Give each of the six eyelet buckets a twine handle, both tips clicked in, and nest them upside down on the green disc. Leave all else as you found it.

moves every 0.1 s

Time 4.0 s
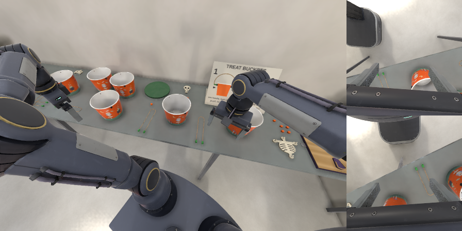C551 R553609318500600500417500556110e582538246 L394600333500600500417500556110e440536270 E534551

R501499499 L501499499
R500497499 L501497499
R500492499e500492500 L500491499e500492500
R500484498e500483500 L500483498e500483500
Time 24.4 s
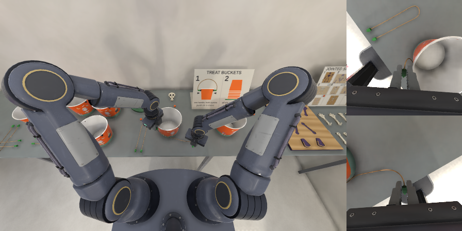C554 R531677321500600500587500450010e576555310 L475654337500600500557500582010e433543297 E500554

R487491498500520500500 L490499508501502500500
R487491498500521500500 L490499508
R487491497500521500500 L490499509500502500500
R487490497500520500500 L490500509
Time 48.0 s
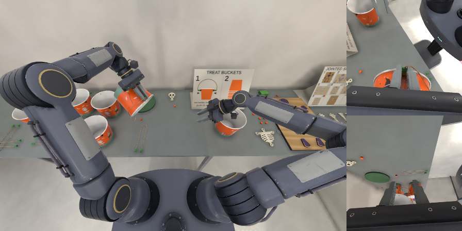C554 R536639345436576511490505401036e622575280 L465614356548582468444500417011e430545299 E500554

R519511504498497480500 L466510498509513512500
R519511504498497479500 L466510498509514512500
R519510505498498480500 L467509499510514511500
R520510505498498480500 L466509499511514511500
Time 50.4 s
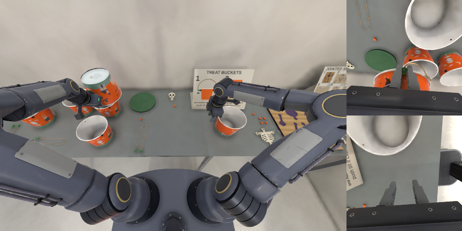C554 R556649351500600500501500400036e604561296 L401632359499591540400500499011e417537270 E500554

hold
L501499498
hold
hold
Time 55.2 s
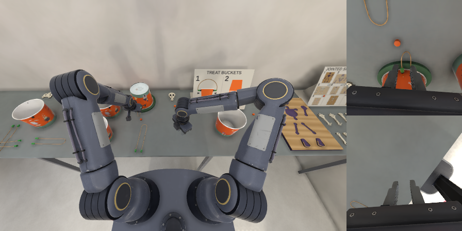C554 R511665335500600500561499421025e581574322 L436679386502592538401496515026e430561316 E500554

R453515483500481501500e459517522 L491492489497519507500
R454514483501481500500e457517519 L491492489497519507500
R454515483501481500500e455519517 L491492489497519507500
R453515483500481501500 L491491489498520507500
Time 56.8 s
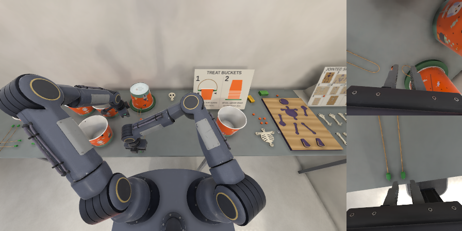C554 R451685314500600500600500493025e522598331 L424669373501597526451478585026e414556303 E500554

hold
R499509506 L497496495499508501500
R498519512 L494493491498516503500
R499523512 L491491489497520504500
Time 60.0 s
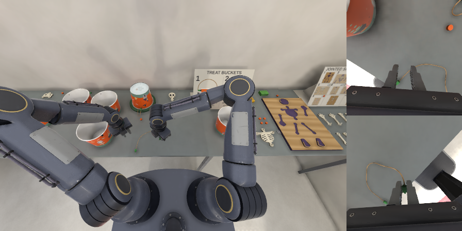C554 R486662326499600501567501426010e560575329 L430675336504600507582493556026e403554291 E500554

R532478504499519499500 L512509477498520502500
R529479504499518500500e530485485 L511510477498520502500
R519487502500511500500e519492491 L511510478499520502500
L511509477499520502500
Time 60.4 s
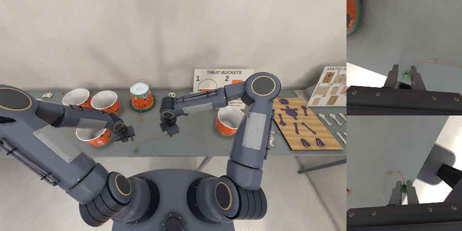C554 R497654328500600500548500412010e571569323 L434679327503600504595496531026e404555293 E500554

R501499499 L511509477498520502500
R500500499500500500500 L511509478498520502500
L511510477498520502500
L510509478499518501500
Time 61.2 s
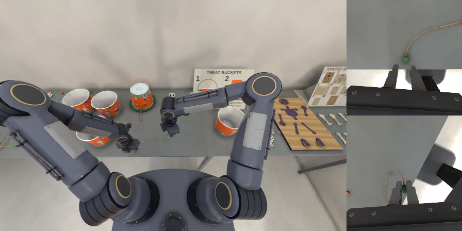C554 R497654328500600500548500412010e571569323 L440685315500600500600500492026e406557298 E500554

hold
L502510505
L504519512
L504522512
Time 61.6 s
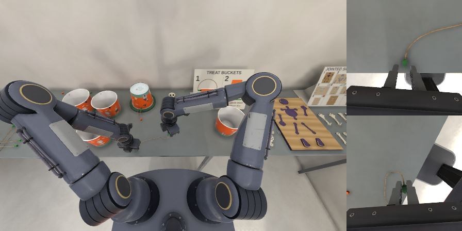C554 R497654328500600500548500412010e571569323 L441689317500600500600500492026e407561303 E500554

L502518507
L501510502
L501503500
hold
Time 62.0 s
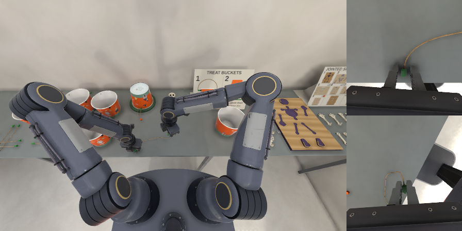C554 R497654328500600500548500412010e571569323 L441694319500600500600500492026e407566307 E500554

L500499499500500500474
L500499499
hold
hold
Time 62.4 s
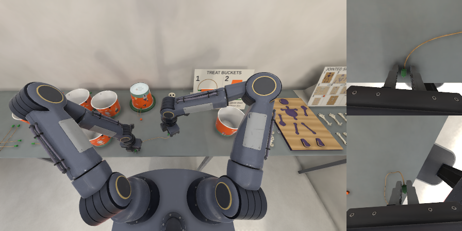C554 R497654328500600500548500412010e571569323 L441694319500600500600500492026e407566307 E500554

hold
hold
hold
hold
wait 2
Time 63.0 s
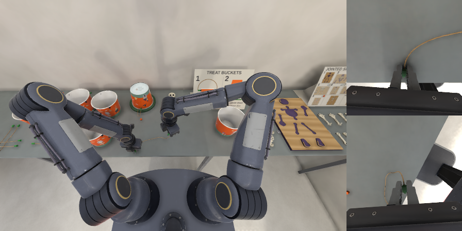C554 R497654328500600500548500412010e571569323 L441694319500600500600500492010e407566307 E500554

R507496502500501500500 L502479501500499500500
R514494505 L505461503500496500500
R519493506500502500500 L509459505501490500500
R519494507500502500500 L513469507500484500500
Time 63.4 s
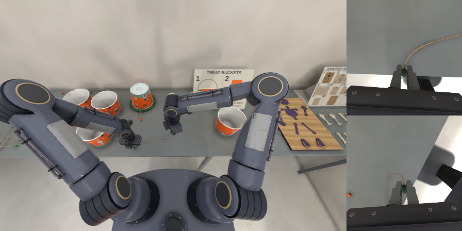C554 R502652330500600500547500412010e575567321 L443682321500600500600500499010e408557299 E500554

R518494508500502500500 L515475510500481500500
R517494507500502500500 L515477512500480500500
R517493506500502500500 L515478512500480500500
R517493506500502500500 L516477512500480500500
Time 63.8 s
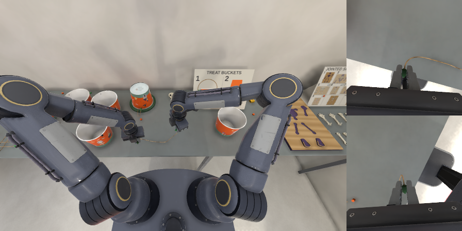C554 R509650333500600500544500410010e581566317 L449673326500600500596500526010e412551296 E500554

R518493507501503500500 L516477512500480500500
R517494506e514499492 L516478511500481500500
R517493506500502500500 L516477511500480500500
R518493506500502500500 L516476512500480500500
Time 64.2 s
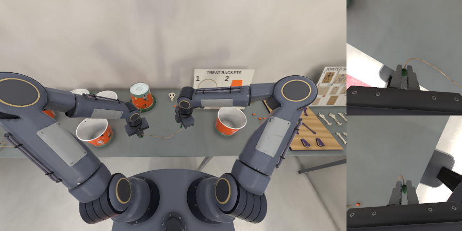C554 R516648336500600500541500409010e587564313 L455663331500600500585500552010e416548294 E500554

R518493507500502500500 L515477512500480500500
R517494506500502499500 L515478511500480499500
R517494506500502499500 L515478511500481500500
R517493506500502500500 L515477512500481500500
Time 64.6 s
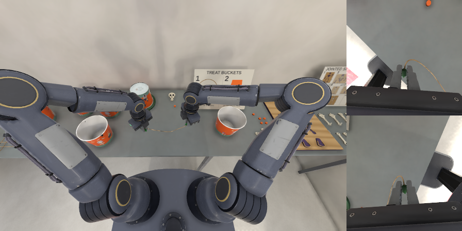C554 R523645339500600500539500408010e591563309 L461654336500600500567500574010e419545293 E500554

R518493507500502500500 L516476512500480500500
R517494507500502500500 L515477511500480500500
R516493507500502500500 L515478511500480500500
R516494506500502500500 L514479511500482500500
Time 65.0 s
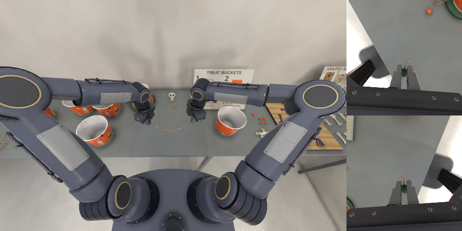C554 R530643342500600500536500407010e595562305 L467645341500600500543500590010e423543292 E500554

R511496503e507502495 L510486507500488500500
hold
hold
R499499499
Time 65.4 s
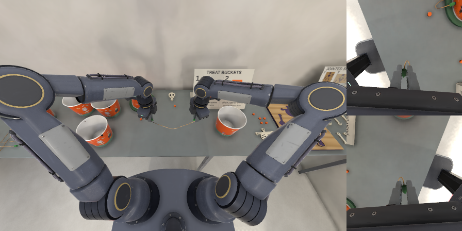C554 R532641343500600500535500406010e597562304 L470641343500600500534501594010e425543293 E500554

hold
hold
L499499499
L498500499
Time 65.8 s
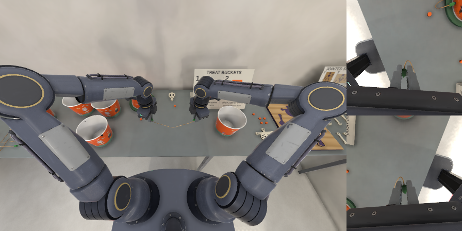C554 R532641343500600500535500406010e596562304 L470641343500600500534500594010e425543293 E500554

hold
hold
hold
hold
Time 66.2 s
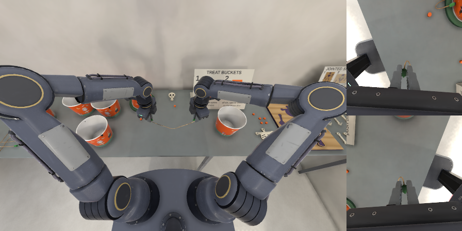C554 R532641343500600500535500406010e596562304 L470641343500600500534500594010e425543292 E500554

L500499499
B500499500
B500491500
B500479500
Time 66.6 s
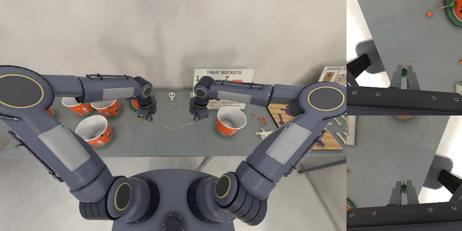C554 R533641343500600500535500406010e597562304 L470641343500600500534500594010e426543292 E500554

B500465500
B500453500
B501444499
B501438499
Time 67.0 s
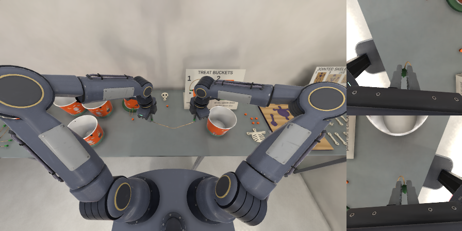C554 R533641343500600500535500406010e597562304 L470641343500600500534500594010e425543293 E500554

B500434499
B500434500
B500436499
B501441499
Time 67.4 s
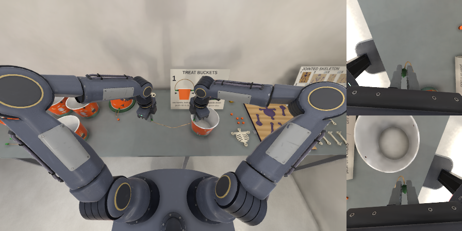C554 R532641343500600500535500406010e597562304 L470641343500600500534500594010e425543293 E500554

B500452499
B500463500
B500476500
hold
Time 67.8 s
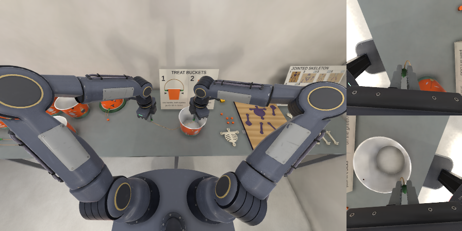C554 R532641343500600500535500406010e595562304 L469641343499600500534500594010e423543292 E500554

hold
hold
hold
hold
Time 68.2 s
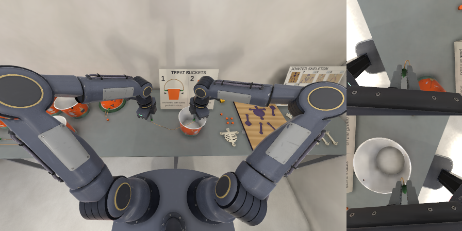C554 R532641343500600500535500406010e597562304 L470641343500600500534500594010e425543292 E500554

hold
hold
hold
hold
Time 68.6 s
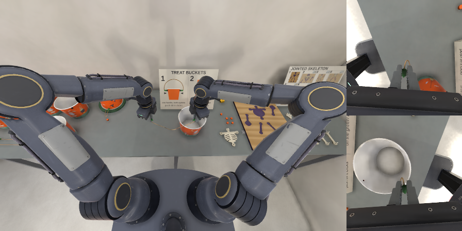C554 R532641343500600500535500406010e597562304 L470641343500600500534500594010e425543293 E500554

hold
R501503493500508500500 L506503505500503500500
R501506488500516500500 L513506512500505500500
R502508485500521500500 L517508516500507500500
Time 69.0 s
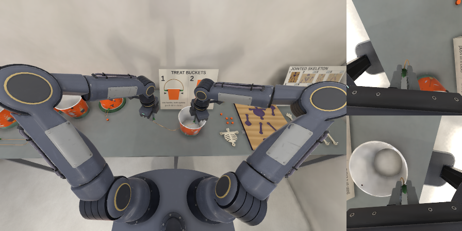C554 R533643340500600500521500402010e596560302 L473643346500600499538501592010e426544296 E500554

R501507485500521500500 L517508516501507500500
R502507484500521500500 L516508515501507500500
R501507484500521500500 L516508515501507500500
R501507485500520500500e499495494 L516508515500506499500
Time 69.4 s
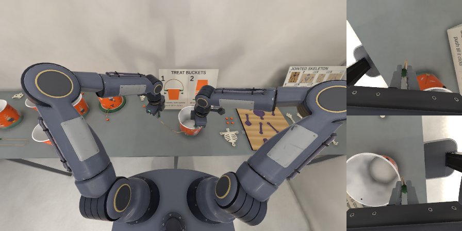C554 R533646335500600500495500400010e595556299 L479646352499600500546500589010e430549304 E500554

R501507485500520500500e499496495 L516508515500506499500
R502508485500520500500 L516508515500507500500
R502508485500521500500 L516507515501507500500
R501507485500520500500 L516508515501507500500
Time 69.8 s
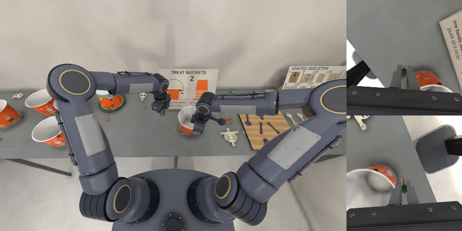C554 R534650329500600500463500407010e594554296 L486650360500600500555500583010e434554312 E500554

R501507485500520500500 L516508516501507500500
R501507485500520500500 L516508516500507500500
R503507487500521500500 L516507515500506500500
R505507492500518500500 L516507515500507500500
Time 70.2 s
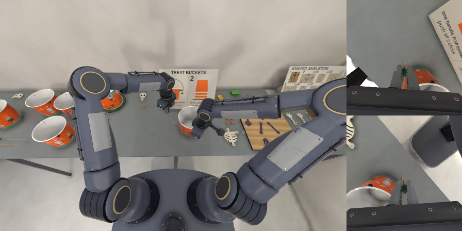C554 R535652324500600500441500420010e592551293 L492653366500600499562501578010e440560318 E500554

R510508498500515500500 L516508515501507500500
R519510511500509500500e510507501 L516508516501507499500
R526510521 L515507515501506499500
R519506517 L510504509
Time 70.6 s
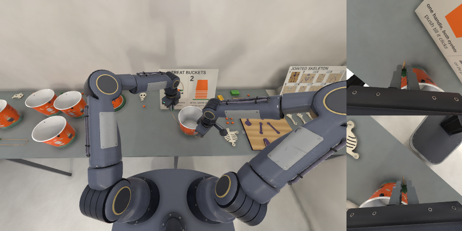C554 R543657329500600500430500429010e595552293 L499657373500600500570500571010e445566323 E500554

R508502507 L504502502500501500500
hold
hold
hold
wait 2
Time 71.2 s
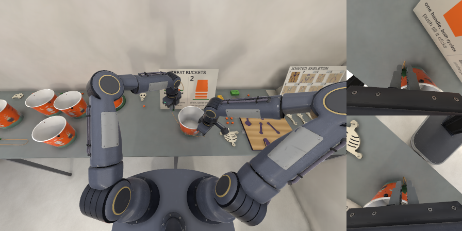C554 R544657330500600500430500429010e596553293 L500657373500600500570500571010e446567324 E500554

L499499499
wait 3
R508503508 L509503506
R517506517500499500500 L518506514500499500500
R522508522 L523509517
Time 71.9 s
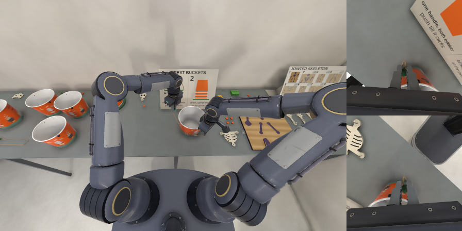C554 R547658333500600500430500428010e598555294 L503658376500600500570500572010e450571326 E500554

R520508520500498500500 L522508515501499500500
R511506515 L516506507501499500500
R501505510 L510504499
hold
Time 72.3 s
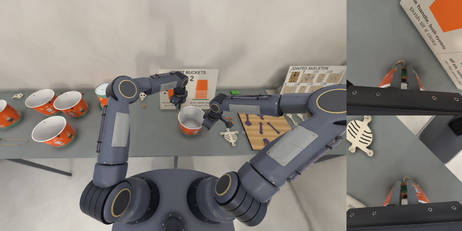C554 R552662340500600500431500427010e599558296 L510661380500600500569500573010e457575328 E500554

hold
hold
hold
R497499501 L502499497
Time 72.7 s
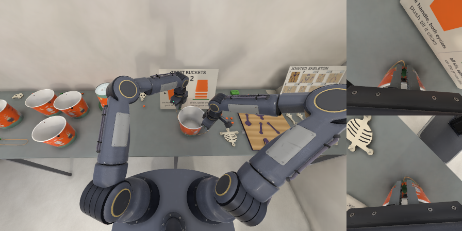C554 R552662340500600500431500427010e599558297 L510662379500600500569500573010e457575328 E500554

R495499502 L504499496
R495499502 L504499496
R496499502 L503499496
R497499502
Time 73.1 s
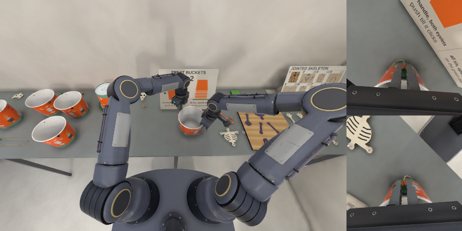C554 R550662341500600499431500427010e599559298 L512661378500600500569500573010e458575328 E500554

R497500501 L501499497
L501500497
R497501501 L502501497
L502502497
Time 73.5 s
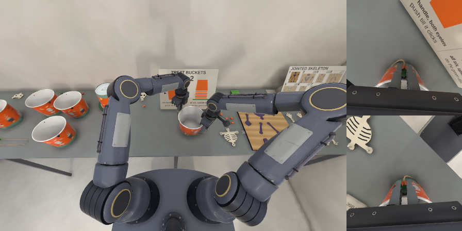C554 R550662341501600499431500427010e598559299 L512662378499600501569500573010e458575328 E500554

R497501501
R497501501 L502502497
R497502501
hold
